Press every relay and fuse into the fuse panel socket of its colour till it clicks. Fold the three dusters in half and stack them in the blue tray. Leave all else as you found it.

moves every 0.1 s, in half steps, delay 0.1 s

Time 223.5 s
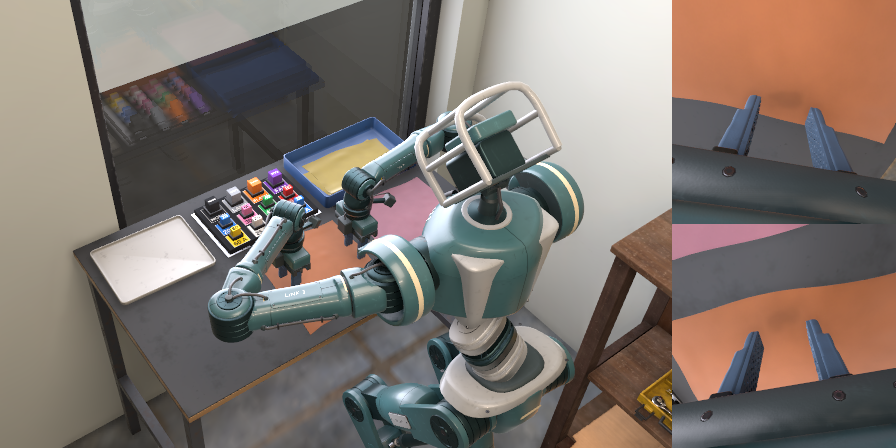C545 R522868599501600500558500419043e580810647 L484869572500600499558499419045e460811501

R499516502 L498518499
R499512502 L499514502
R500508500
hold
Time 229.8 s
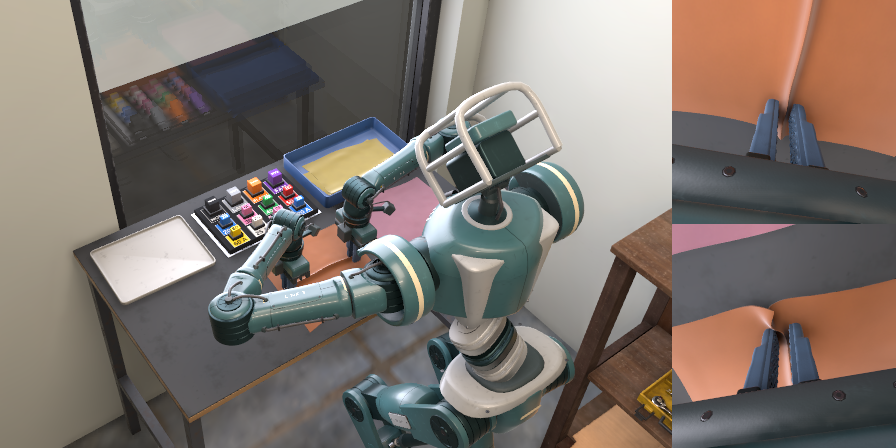C545 R522874599500600500558500419012e580813647 L483874572500600500559500419012e460813500

hold
R500506500500500500500
hold
R500506500500500500497 L501506498498500499497
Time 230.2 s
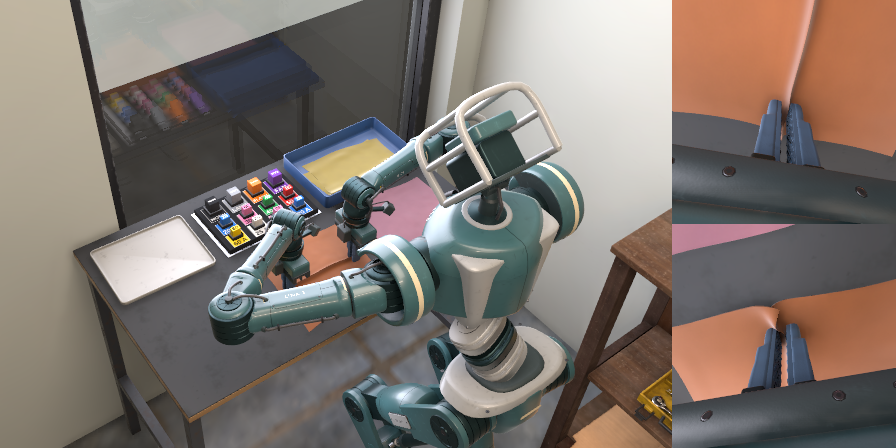C545 R522874599500600501558501419007e580813647 L483874572500600500559500419007e460813501

hold
R500506503500500500505 L500506497498500499505
hold
R500508500498500499495 L500506500500500500495
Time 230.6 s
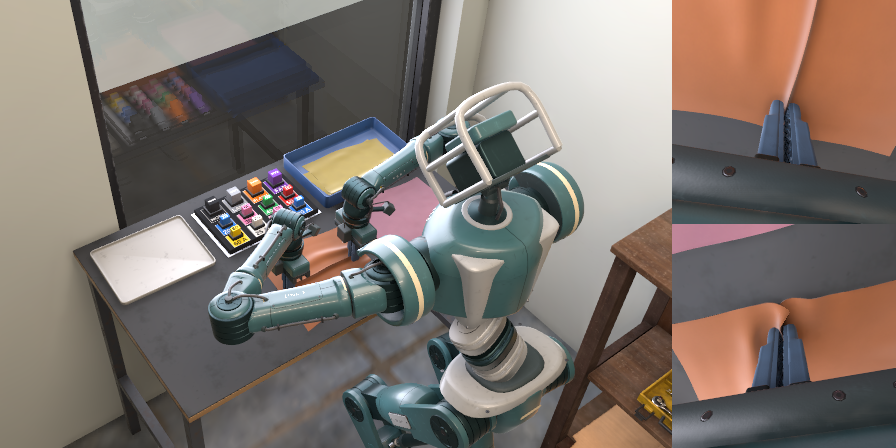C545 R522874599500600501559501419004e580813647 L483874572501600499559499419005e460813501

hold
R502506501
hold
hold
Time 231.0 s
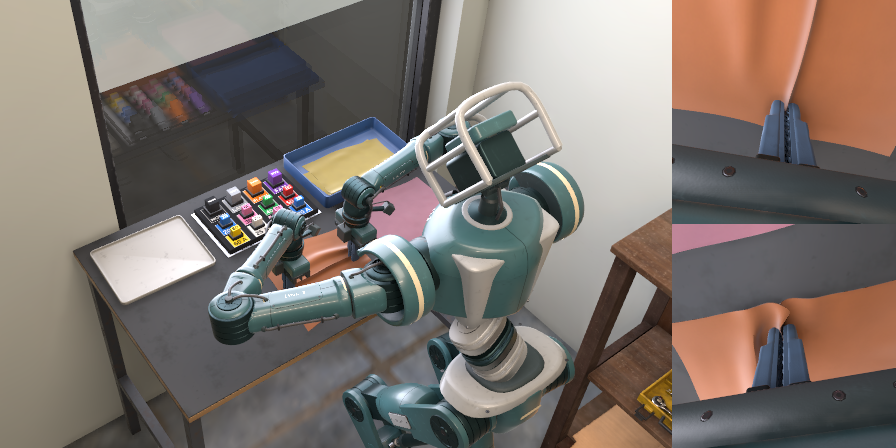C545 R522874599500600500559500419002e580813647 L483874572500600500559500419002e460813501

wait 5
R499502502 L498500499
R499494502 L500494497
R502484501 L500484500
R502472501 L500472500
R502466501 L500464500
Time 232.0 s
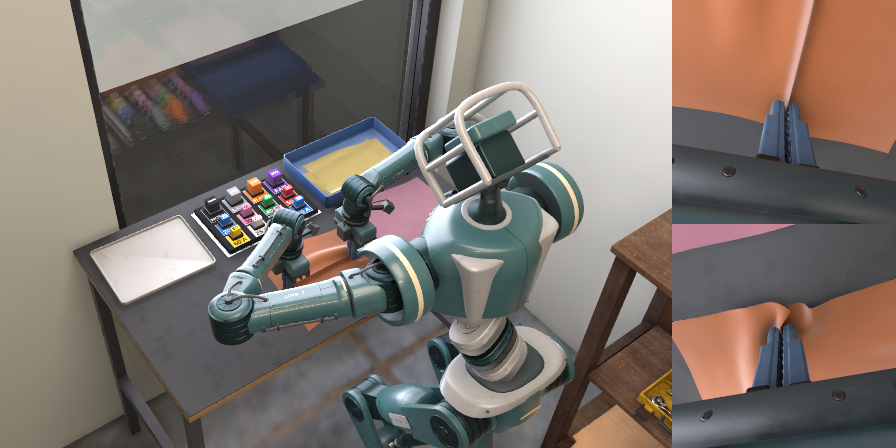C545 R522872599500600500559500419002e580812647 L483873571501600499559499419002e460812500

R500462500 L498462499
R500460500 L501460498
R500460500 L501460498
R500460500 L498460499
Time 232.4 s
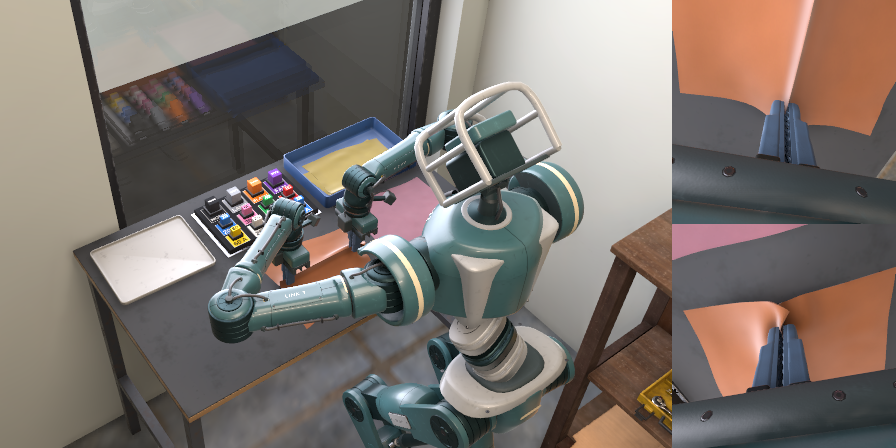C545 R522864599500600500558500419002e581808647 L483865572501600500559499419002e460810500

R500460500 L498462499
R500460500 L500460500
R500460500 L500460500
R500460500 L500460500
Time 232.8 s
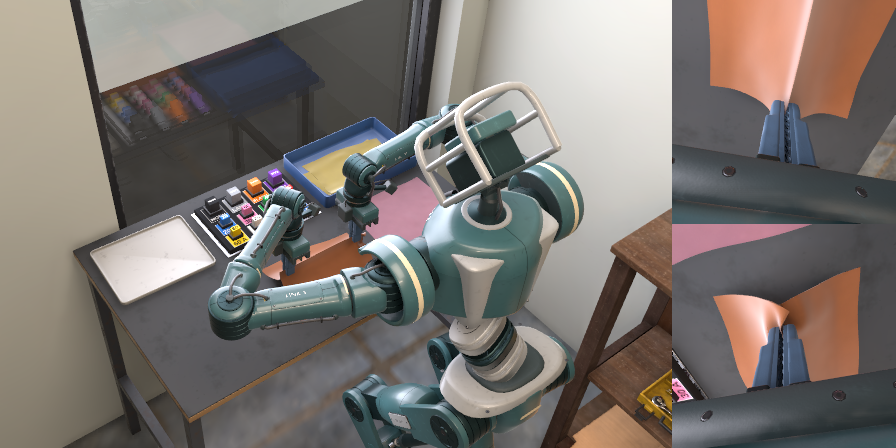C545 R522856599500600500558500419002e580803647 L483856571501600500559499419002e460808501

R500460500 L500462500
R502460501 L500460500
R501460498 L500460500
R500460500 L498460499
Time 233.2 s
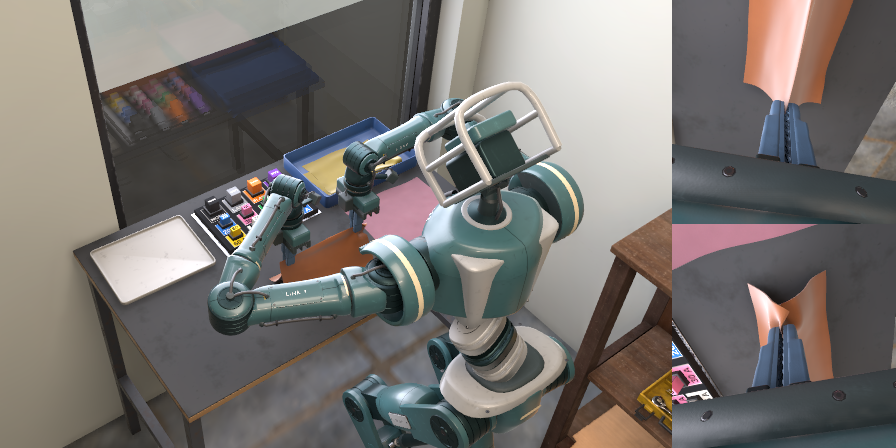C545 R522847599500600500558500419002e580799647 L483848572501600500559499419002e459806502

R500460500 L498460499
R500460500 L500460500
R502460501 L500460500
R500460500 L500462500
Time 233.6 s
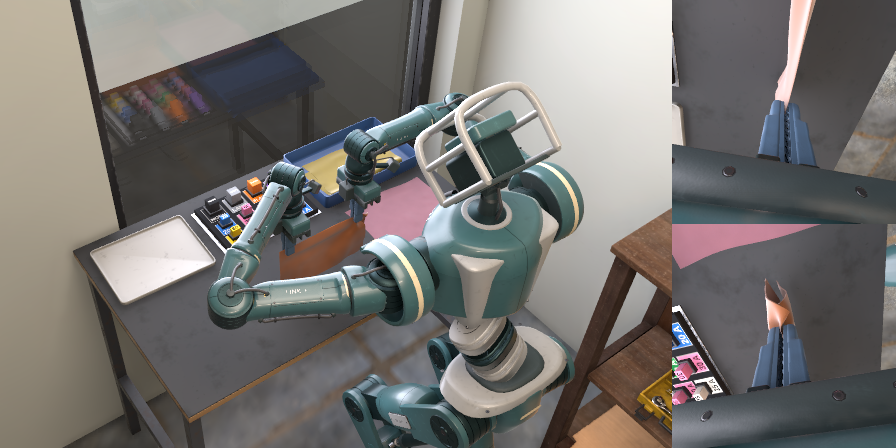C545 R522839599500600500558500419002e580795646 L483839572501600500559499419002e459804503

R500460500e503466492 L500462500
R501464498e506458492 L498464499e501484508
R500470500e507464493 L498468499
R502476501e503478495 L500476500
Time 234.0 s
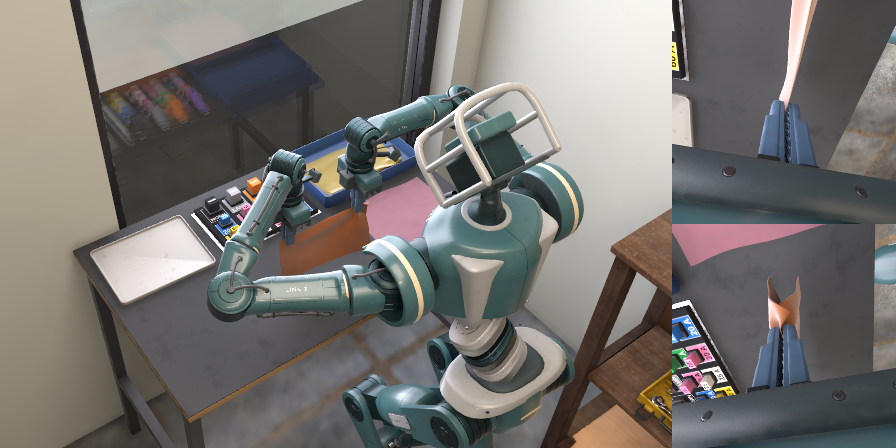C545 R522831599500600500558500419002e581788645 L483831572501600499559499419002e459802505

R502484501e501492498 L500486500
L500492500
R500498500
hold
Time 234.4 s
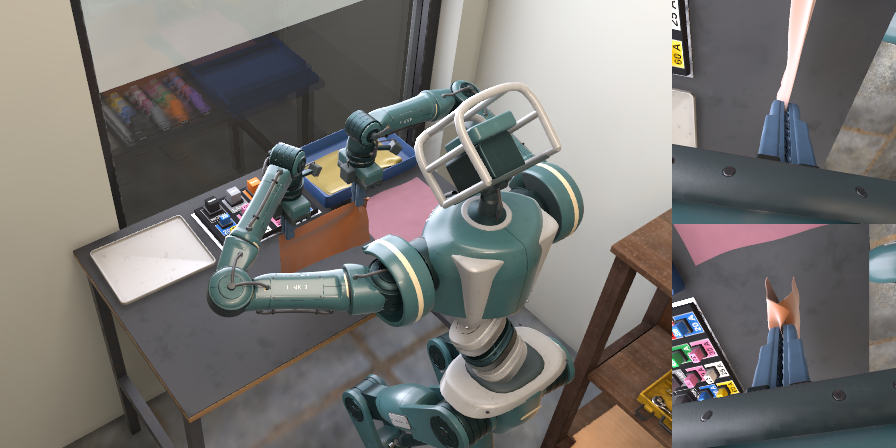C545 R522827599500600500558500419002e581785644 L483828572501600499559499419002e459800506

hold
hold
hold
hold
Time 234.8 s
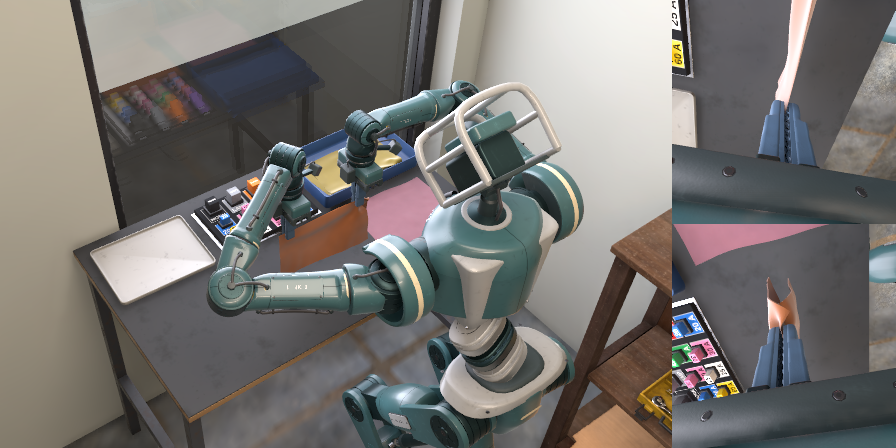C545 R522827599500600500558500419002e581785644 L483827572501600499559499419002e459800506

hold
hold
hold
hold
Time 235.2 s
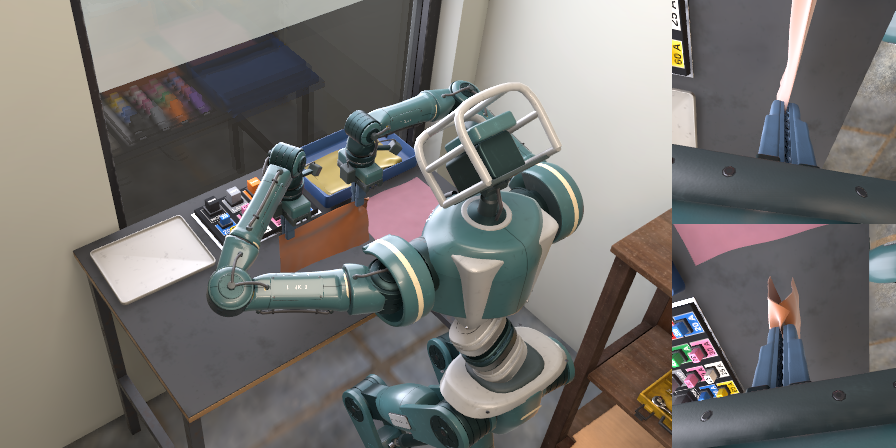C545 R522827599500600500558500419002e581785644 L483828572501600499559499419002e459800506

hold
hold
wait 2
R504500508502500501500 L503500507
R508498516503500502500 L507498515502500501500
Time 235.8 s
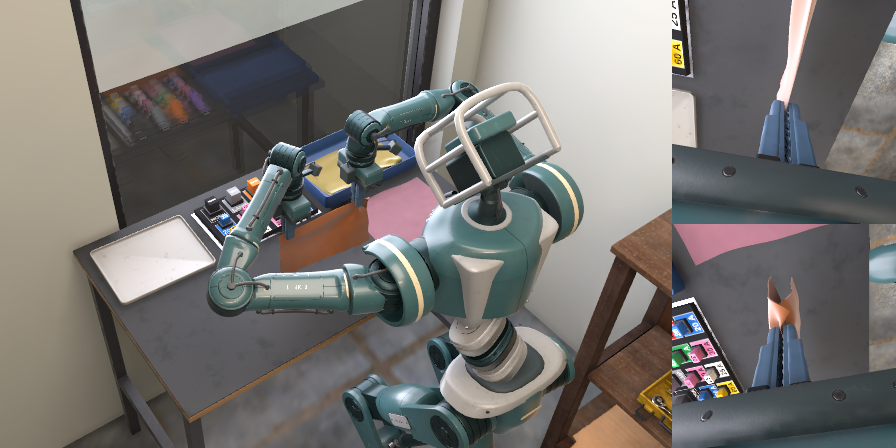C545 R522827599500600500558500419002e581785644 L483828572501600499559499419002e459800506

R515498528503500502500 L514498525503500502500
R519496535505500503500 L520496534504500505500
R523496543505498503500 L523496543505500506500e497484542
R524496549507498505500 L525496547507498505500e501472540
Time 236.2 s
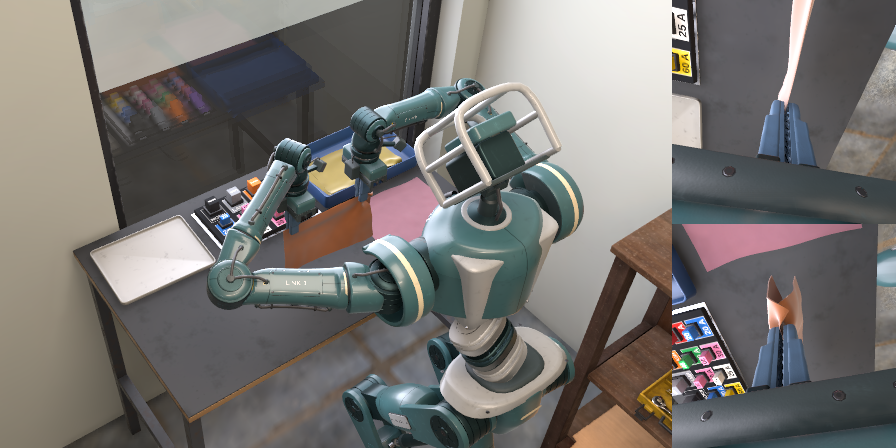C545 R524827604498600502558503419002e586785647 L486827577499600501559501419002e458799512

R526496550507500505500 L526494550508498506500
R527494551508500503500 L526494550508500506500
R527494551508500503500 L527496551507500505500
R526494553507500505500 L529494550507500505500
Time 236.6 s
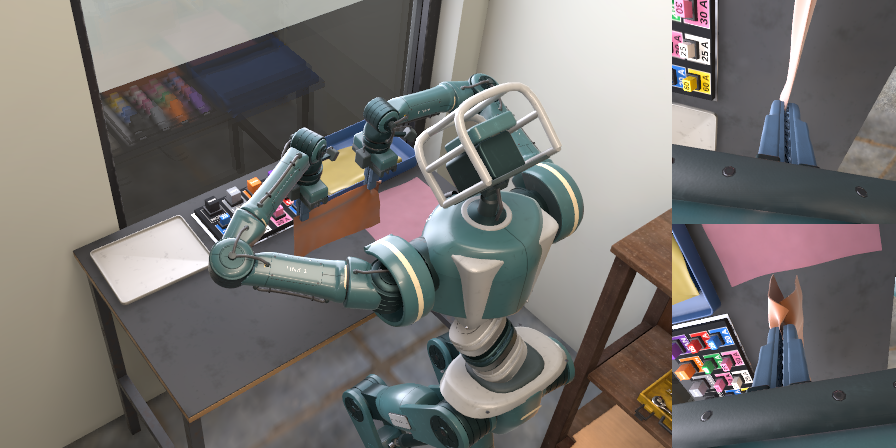C545 R530825615495600507559509420002e594785652 L491826587495600506559508420002e458794522

R527496551507498505500 L529494550507500505500
R527496551507498505500 L526494550508498506500
R526494550509500504500 L526496550508498506500
R526494550508500503500 L526494550508500506500
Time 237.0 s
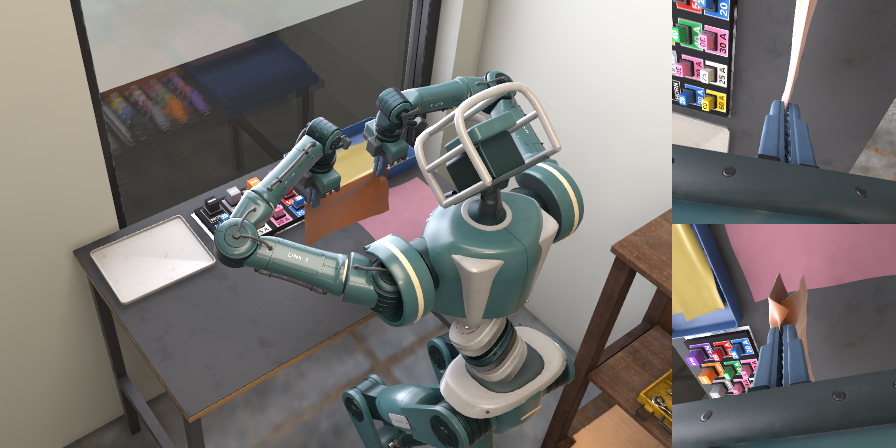C545 R535824625491599511559514421002e604786657 L497825597492599510559513420002e460792533

R527494551507500505500 L529494550507500505500
R527496551507500505500 L529494550507500505500e518482544
R527494551508500506500 L529496550507500505500
R525494552508498506500 L526494550508500506500
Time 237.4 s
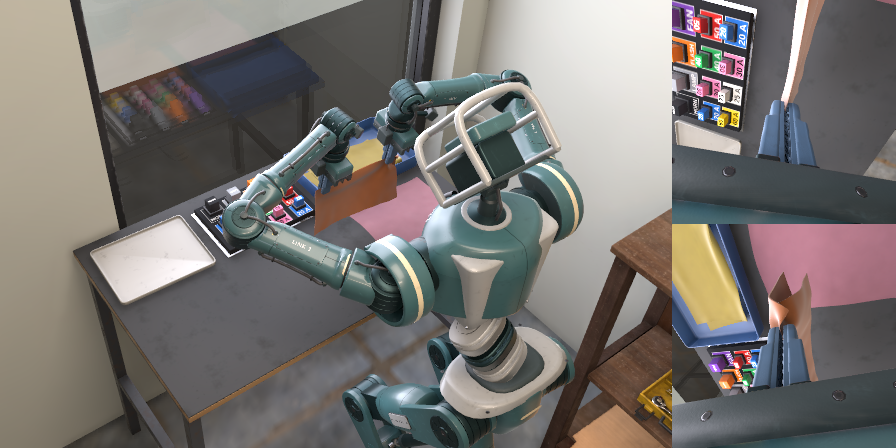C545 R541823636488598516559520422002e614787659 L503824608488598515559519421002e463789544

R526494550507498505500 L526494550508498506500
R526496550507500505500 L526494550507498505500
R526494550507500505500 L527496548507500505500
R525494552507500505500 L527496548508500506500
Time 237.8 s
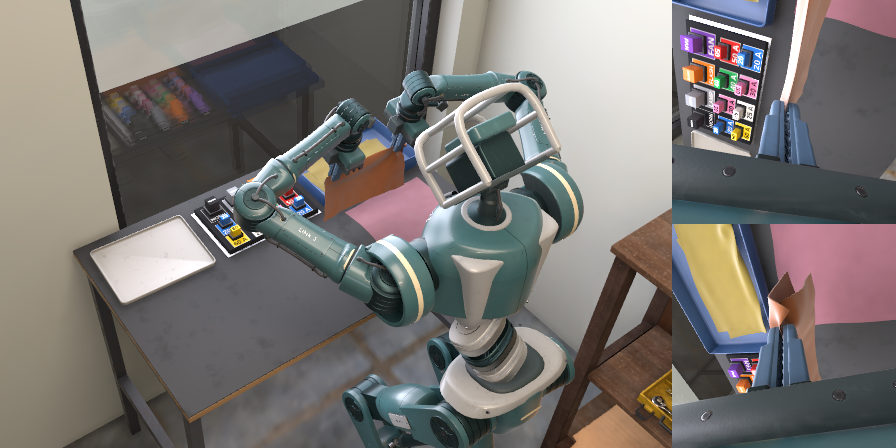C545 R546822647484597521558526423002e623789661 L508823618484597519559525423002e468787553

R525494552507500505500 L526494550509500504500
R522494552508500506500 L524494553509500504500
R515496555508500506500 L515496555508500506500
R507498559510500507500 L507498556508500506500
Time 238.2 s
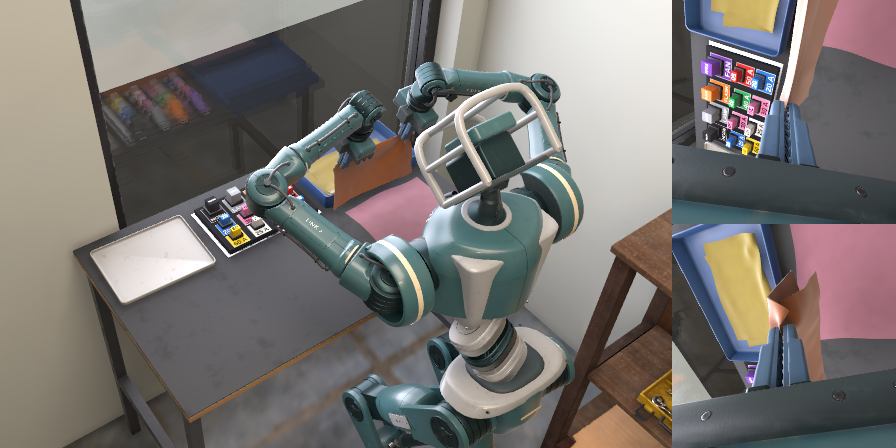C545 R551821658481595525558532425002e632791662 L514822629481595525558531425002e474785562

R497502559510500507500e518500498 L497500557510500507500
R490502556510498507500e510502500 L488502558510500507500
R481500555510500507500 L481504555510500507500
R476504554510500507500 L476504554510500507500
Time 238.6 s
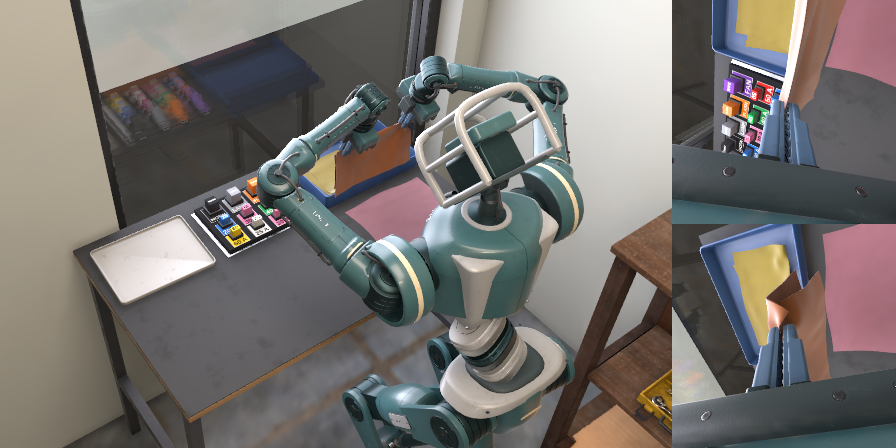C545 R551821670476592531556539427002e636792662 L514822641476592530556538427002e479785568

R473504552510500507500 L473504552510500507500
R473504552510500507500 L473502552510500507500e512502514
R473502552510500507500 L474504550510500507500e514500515
R473502552510500507500 L473502552510500507500e513510516
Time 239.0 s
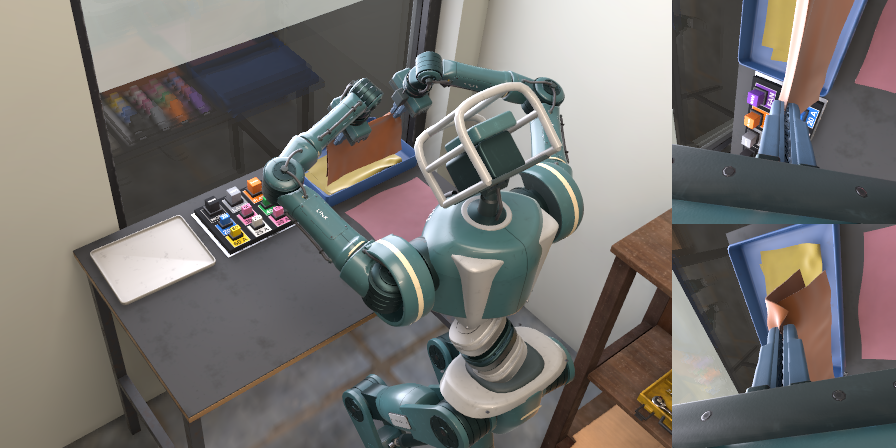C545 R546822681472589537554546430002e634793662 L508823652472589536554545429002e481786571

R475502553510500507500 L475502553510500507500
R475504553510500507500 L475504553510500507500
R473504552509500509500 L474504550510500507500
R473504552509500509500 L473504552510500507500
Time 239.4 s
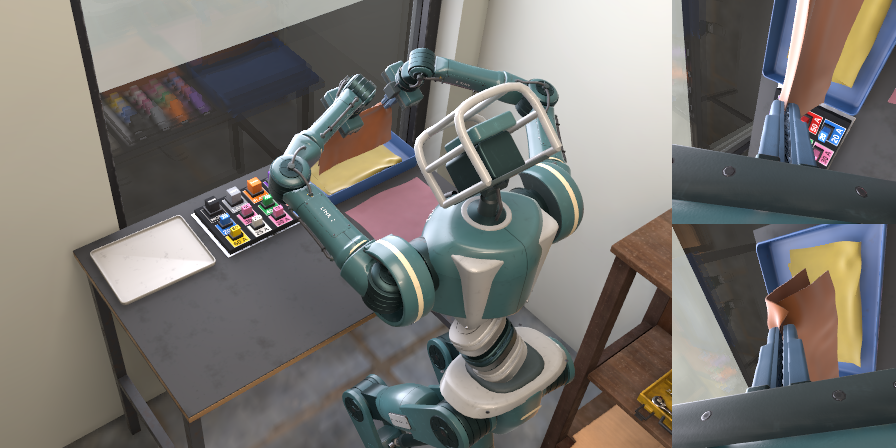C545 R540822692468585542552553433002e631795663 L503824663468585541552552432002e484788575

R473504552510500507500 L475504553510500507500
R473506552510500507500 L476506552510500507500
R474510550510500507500 L474510550510500507500
R475514549510500507500 L474516548510500507500
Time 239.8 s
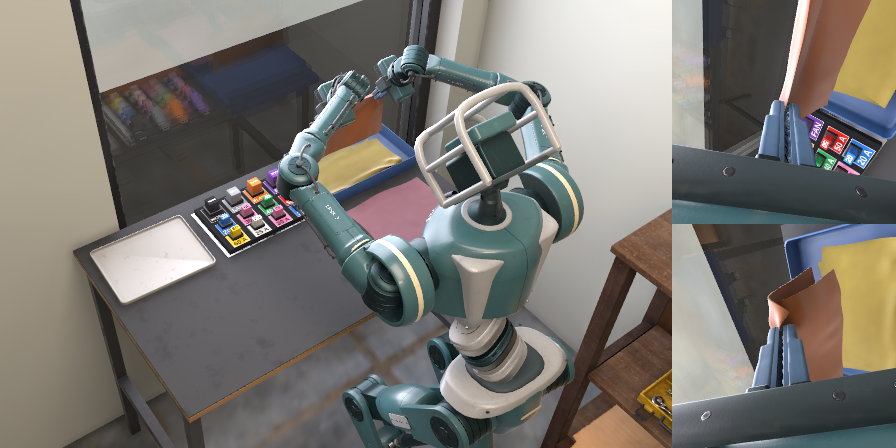C545 R534823703464580547549560437002e627797663 L497825674464581547549559436002e489790579

R475520546510500507500 L475524546508500506500
R476528542508500506500 L476528542508500506500
R480532532 L480532532
R484534523503500502500 L485532521505500503500
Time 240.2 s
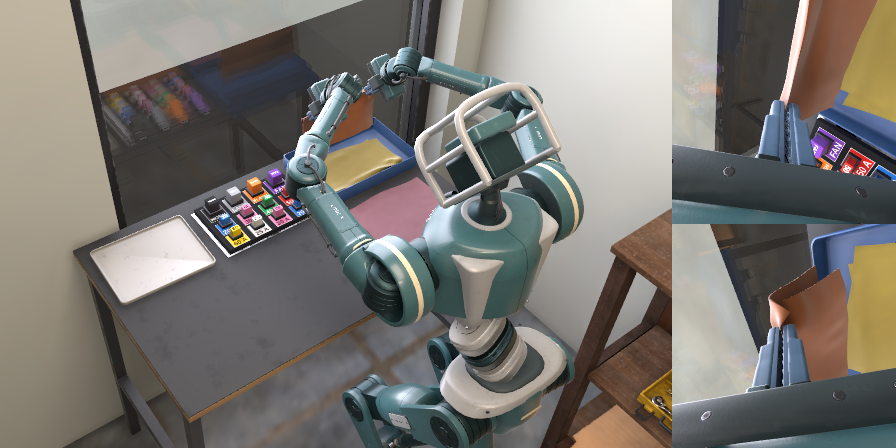C545 R529828712460576552547565441002e622800663 L492829683460576551546565439002e493794583

R490528515503500502500 L490526515
R493520510 L493518510
L497510505
R499502502502500501500
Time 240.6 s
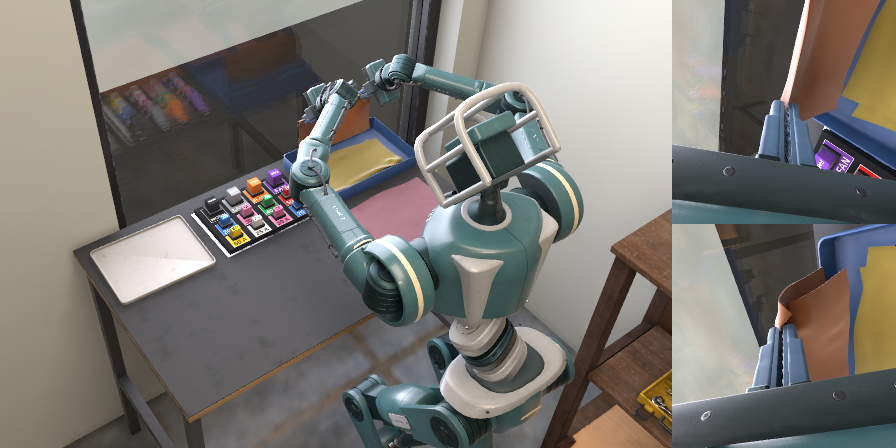C545 R526834716459574553546567442002e620803663 L489835687459575553545566441002e494798585

hold
hold
hold
hold
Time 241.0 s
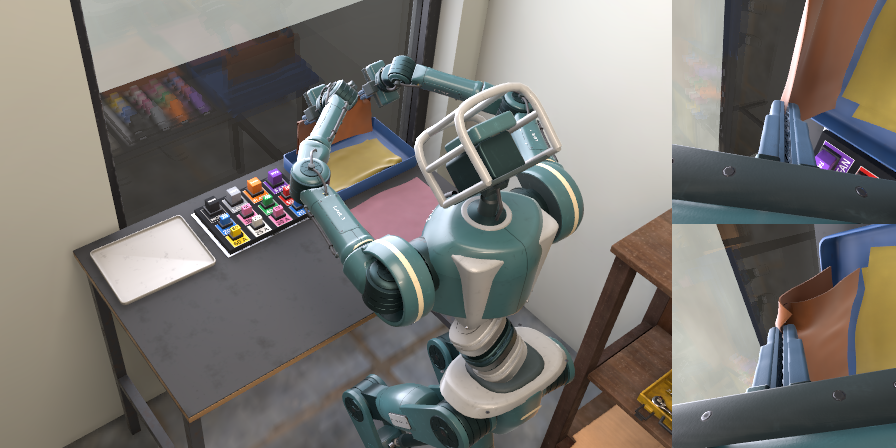C545 R526834716459574554546568442002e620803663 L489835687459575553545567441002e494798585

hold
hold
hold
hold
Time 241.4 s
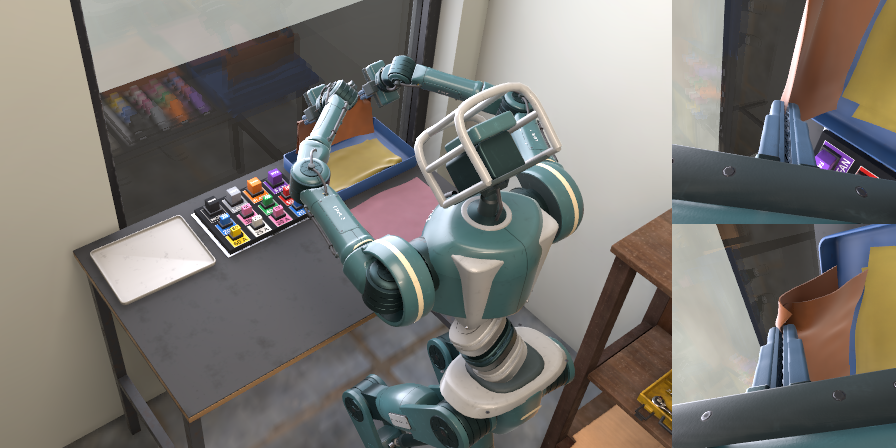C545 R526834716459574554546567442002e620803663 L489835687459575553545567441002e494798585

hold
hold
R501502498499500502500 L501504498
R503508495497500500500 L503508495
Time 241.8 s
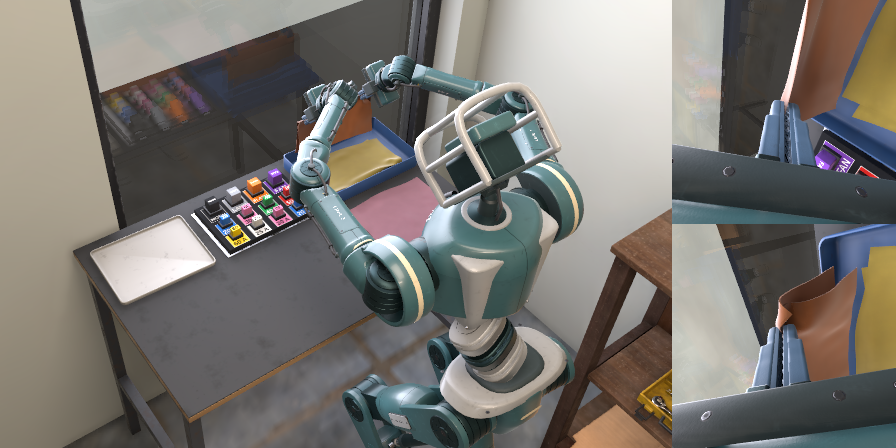C545 R526834716459574554546567442002e620803663 L489835687459575553545567441002e494798585

R507514490497500498500 L507514490498500499500
R509518487497500498500 L509518487
R512522486497500498500 L512522486497498498500e493498493
R513526485495500497500 L512524484495498497500e493500495
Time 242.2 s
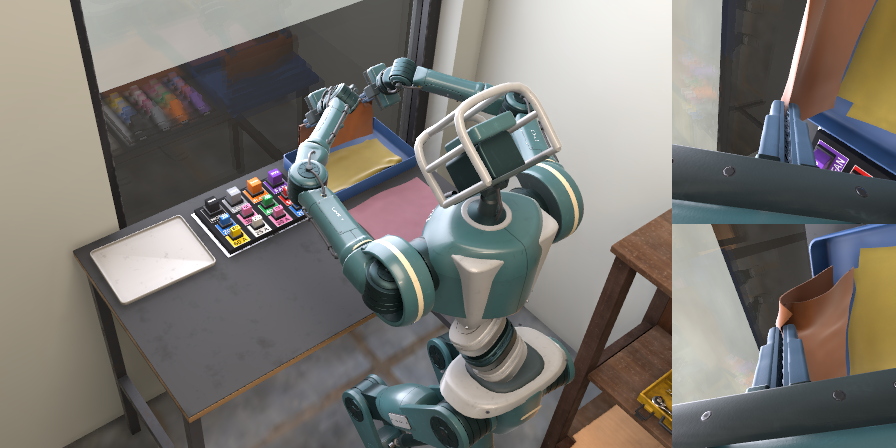C545 R527836715459575552546566441002e621804663 L491838685460575552546566440002e493799584

R514526483495502497500 L514522483495500497500
R514524480495500497500 L514524480496500495500
R514524480495500497500 L515524482496500495500
R515524479493500495500 L515524482495500497500
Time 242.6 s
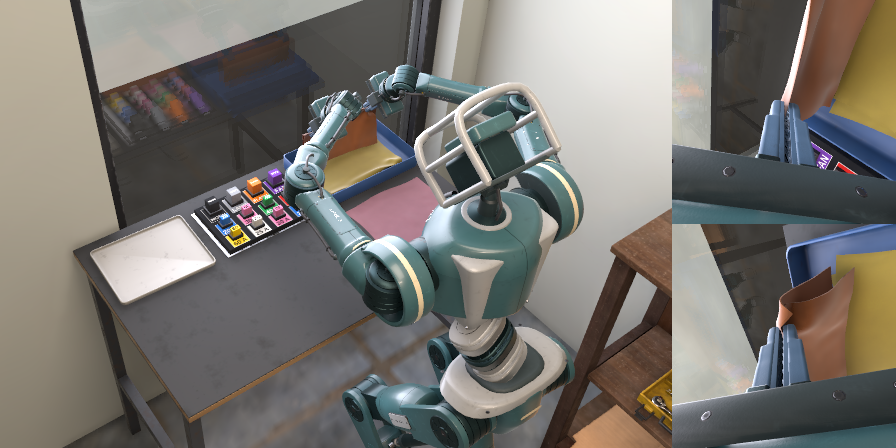C545 R530841711461578550547563438002e624806663 L493843682461578550548563439002e491800583

R517524480493500495500 L515522482493500495500
R517522480493500495500 L515522479493500495500
R515522479493500495500 L515522479493500495500
R515522479493500495500 L514524480493500495500
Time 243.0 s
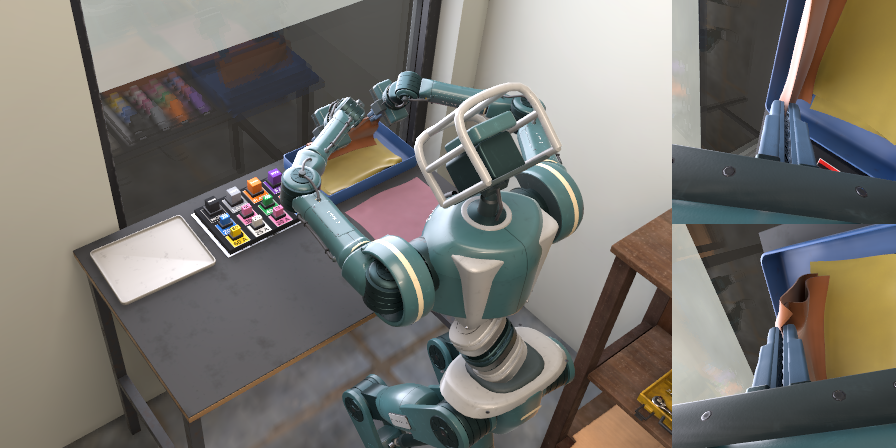C545 R534846707464581546549559436002e627807664 L497847678464581547550559436002e489802582

R515524479493500495500 L514522480493500495500
R515524479493500495500 L515522482493500495500
R515524479492500494500 L515522482493500495500
R517524480492500494500e507500500 L517524480492500494500
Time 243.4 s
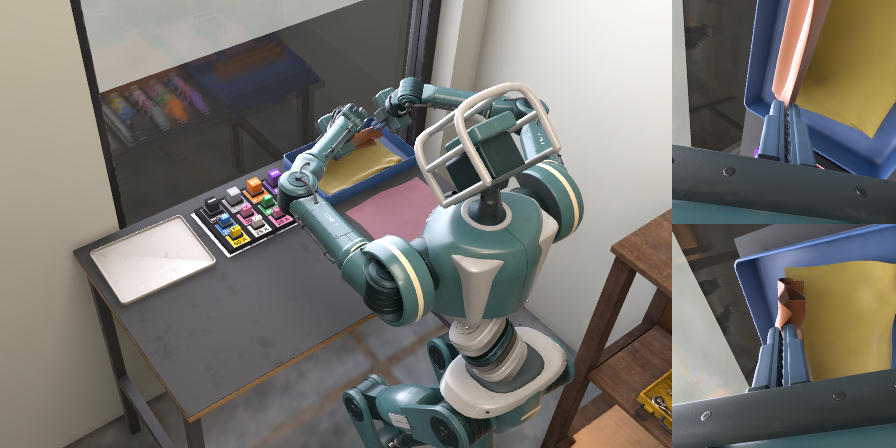C545 R537851702466584542551554433002e629809664 L500852674467584543552554434002e488804581

R515524482492500494500e507496500 L515524479492500494500
R514522480493500495500e507498500 L514524480492500494500
R514524480493500493500e506504499 L514524480493500495500e497504498
R515524479493500493500e506510499 L515524482492500494500
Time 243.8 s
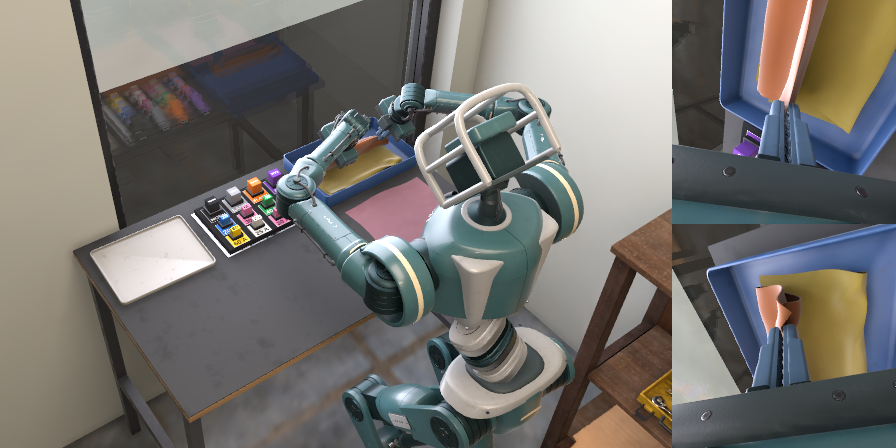C545 R540856698470588538553548430002e631809663 L503857669470588538554548431002e487806581

R514524480492500494500e506510499 L515524482492500494500
R515528482492500494500e506510499 L515526482493500493500
R515526482490500493500e506508499 L513526482493500493500
R514524480492500494500e503508500 L513526482492500494500
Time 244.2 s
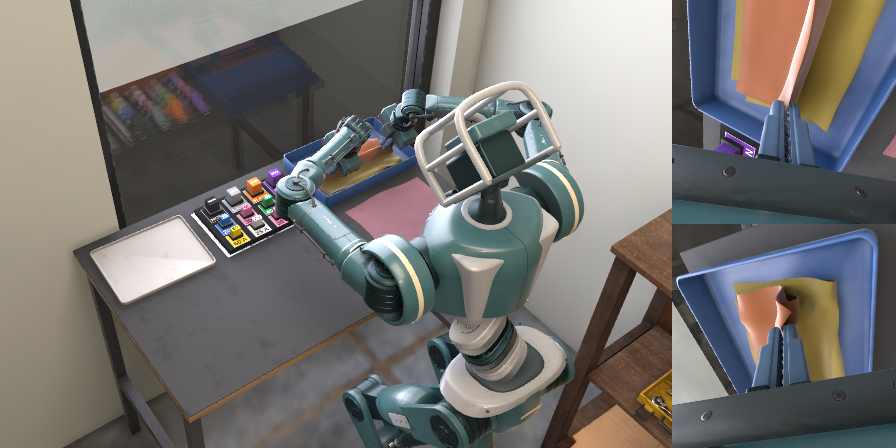C545 R543862694474591533555542428002e632810663 L506862666474590534555543428002e486807580

R512524484492500494500e503506500 L512524484492500494500
R510522485493500495500 L512520486493500495500
R510516490495500497500 L507516490495500497500
R507510493497500498500 L507510493495500497500
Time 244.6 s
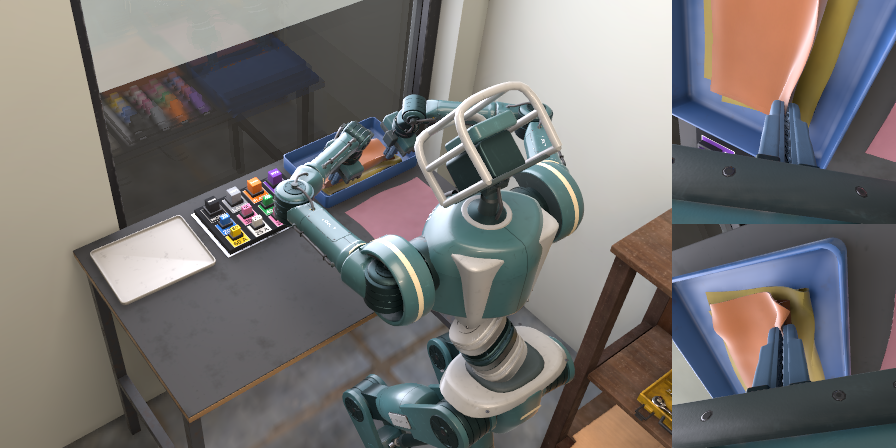C545 R546866691477593528557536426002e633812663 L509867662478593529557537427002e486809580

R502506497 L503506495
hold
hold
hold
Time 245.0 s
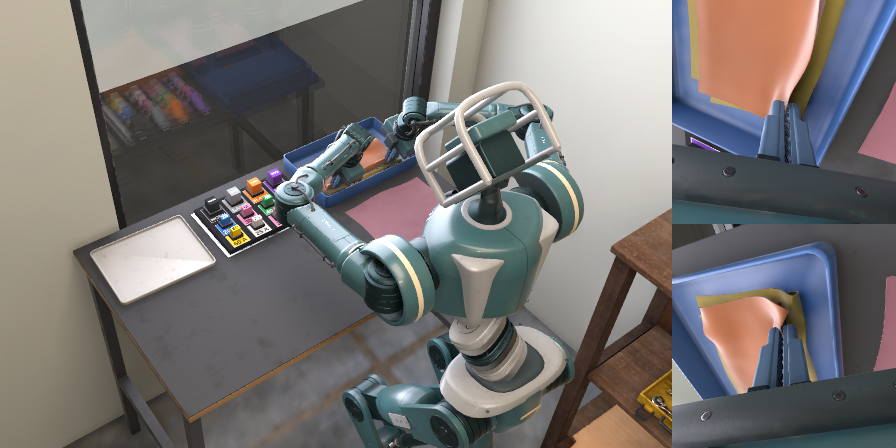C545 R547868690478594527557534425002e633812663 L509869661479594527558534426002e486810580

hold
R501500498500500497500
R501500498498500496500 L501500498498500499500
R501500498495500497500 L502500497497500498500
R502500497495500497500 L504498498495500497500
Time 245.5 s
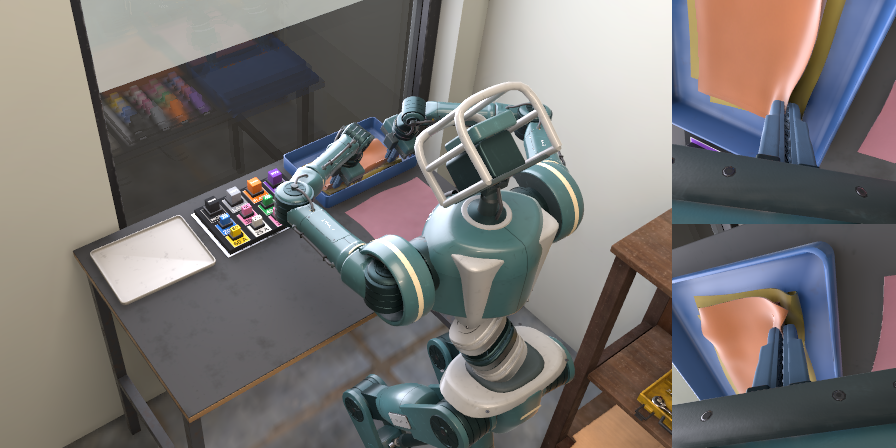C545 R547868689480595526558533425002e633812663 L510869661479594526558533426002e486810580

R505500496493500495500 L505498496493500495500
R506500495492500494500 L503500495492500494500
R503500495492500494500 L503500495492500494500
R503500495493500493500 L505500493493500493500
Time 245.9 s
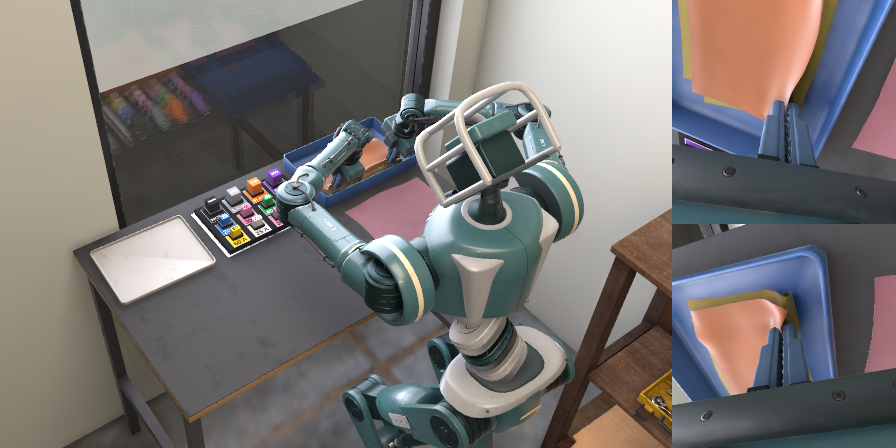C545 R548868688483596521559527424002e632812663 L510869660483596522559528424002e487810580

R505500493493500493500 L505500493492500494500
R505500493495498494500 L505500493492500494500
R505500496493500495500 L505498496493500495500
R504500498493500495500 L503500495493500495500
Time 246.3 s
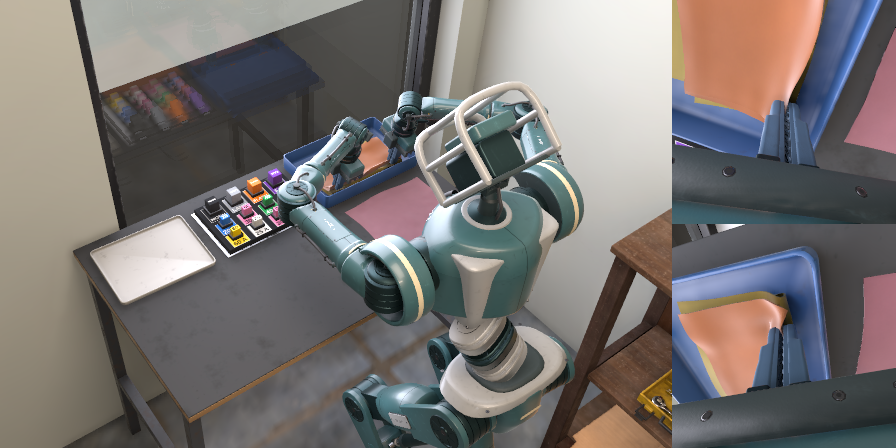C545 R549868687488598517560521423002e630812663 L511868659487598517560521423002e488811581

R502498497495500497500 L502500497495500497500
L501500498497500498500
R500500500498500499500
hold
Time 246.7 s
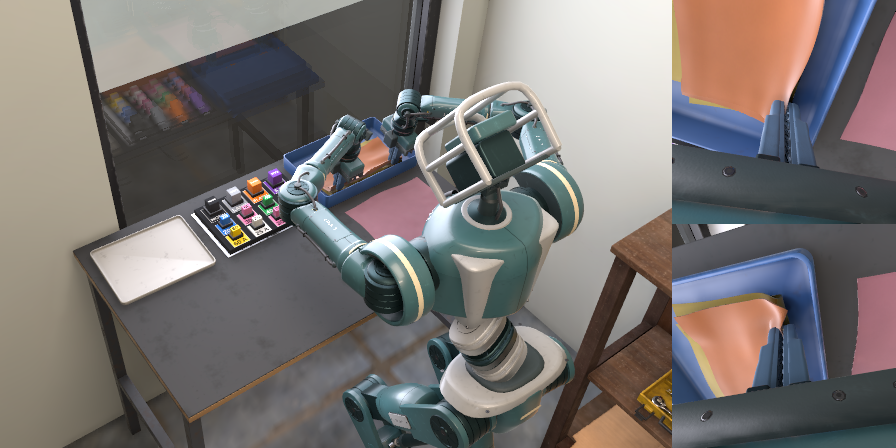C545 R549868687489598514560518422002e629811663 L512868658489598514560518422002e488811581

hold
hold
R499496502502500501500 L497496500502500501500
R497492505503500502500 L495492504503500502500
R493486510507500505500 L491486509507500505500
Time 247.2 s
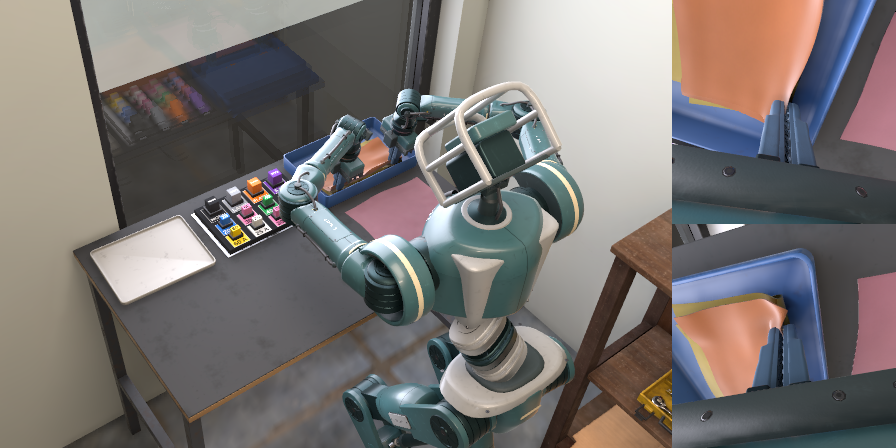C545 R549868687489598514560517422002e629811663 L512868658489598514560518422002e488811581

R491482513508500506500 L491482513508500506500
R490476515511500508500 L487476515510500507500
R488474516513500509500 L486474517511500508500
R486474517513500509500 L486474517513500509500
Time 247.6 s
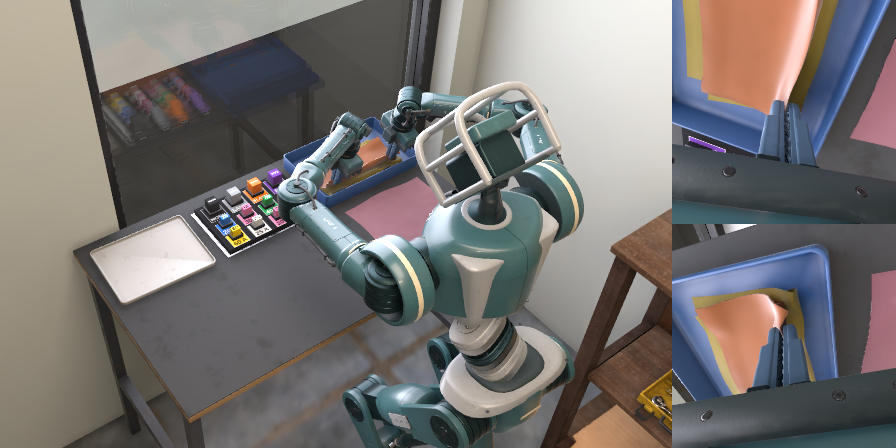C545 R547864690485597520559525423002e629810663 L510864661485597520559525423002e488809581

R486474520511500508500 L487474518512500511500
R486472520510500510500 L485472518512500511500
R486470520512500511500 L483470520513500509500
R483470520513502509500 L482468522513500509500
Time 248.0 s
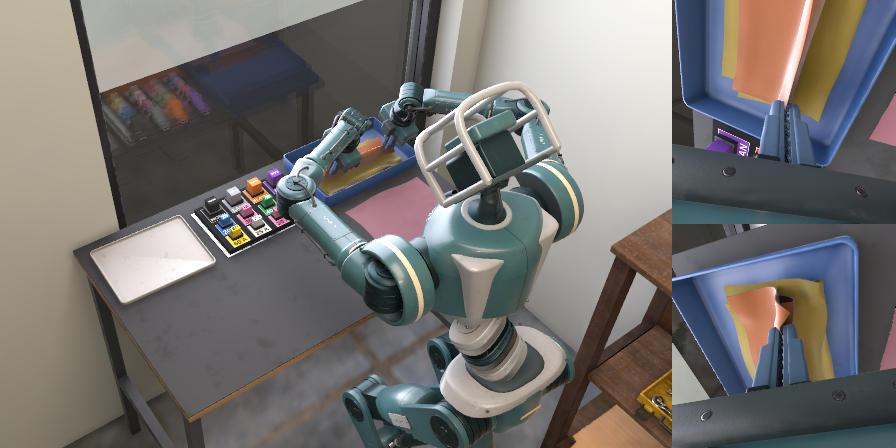C545 R544858693479594528558535426002e630809663 L507859665478593528557536426002e487806581

R481468523513500509500 L483466524513500509500
R480466525513500509500 L482466526513500509500
R482464526513500509500 L480466525511500508500
R480464525513500509500 L480466525511500508500
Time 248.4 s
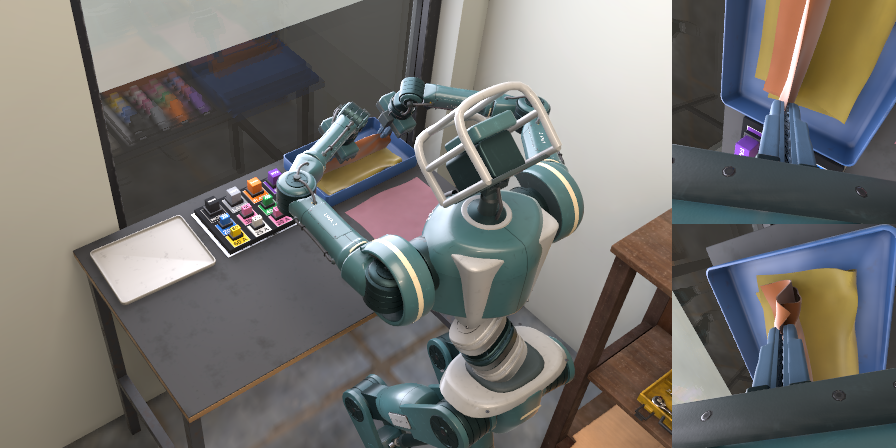C545 R540852698473589536555545430002e630807664 L503852670472589536554546430002e487803581

R479464527513500509500 L482464526510500510500
R482466526511500508500 L482464526512500511500
R480466528510500510500 L480466525513500509500
R479464527512500511500 L478466524513500509500
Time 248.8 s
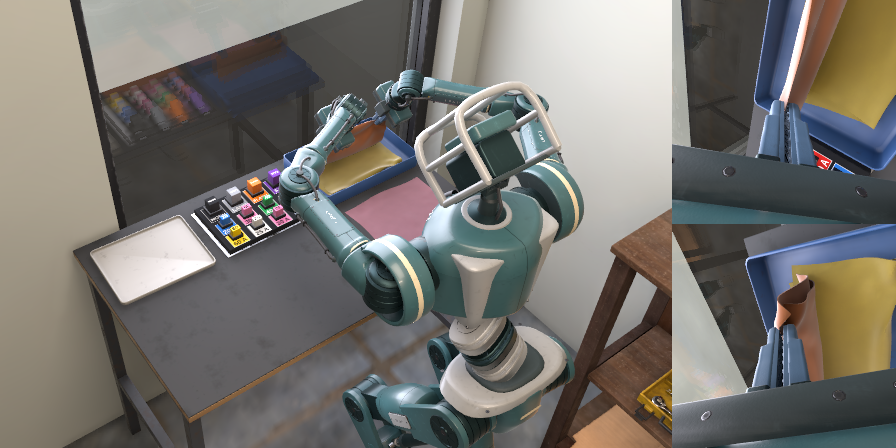C545 R536844703467584544551555434002e628805664 L499845675467584543551555433002e489800582

R479464527513500509500 L479466527511500508500e508482503
R480466528513500509500 L480468528511500508500
R479470529513500509500 L479470529513500509500
R475476532513500509500 L476476530512500511500
